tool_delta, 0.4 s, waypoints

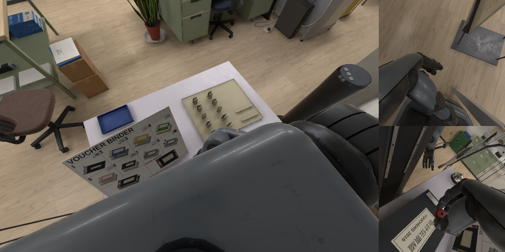R 21 663 63, -2 100 2, -73 0 -68, 15, tips 17 32 123, 25 64 125, 6 63 123, -14 43 56. L -237 920 -321, -19 72 67, 25 -62 74, 96, tips 17 13 122, 29 -106 123, 6 -107 125, -18 -107 121. Base. Head -25 66. Camera 1502, 0 91 41, 100 0 0

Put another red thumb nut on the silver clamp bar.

R524577533499500472485t501520493i499487495m500492497r500499501 L500500500t500500500i500500500m500500500 B500500500
